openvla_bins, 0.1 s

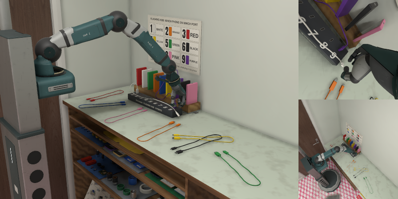R 150 46 1972, -12 99 1, 73 8 67, 10, tips 18 29 107, 18 65 107, 6 43 74. Base. Camera 732, -1 -95 -32

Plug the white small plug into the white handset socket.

129 131 131 128 128 128 26 128 128 128 128 128 128 128 128 128 128 128 128
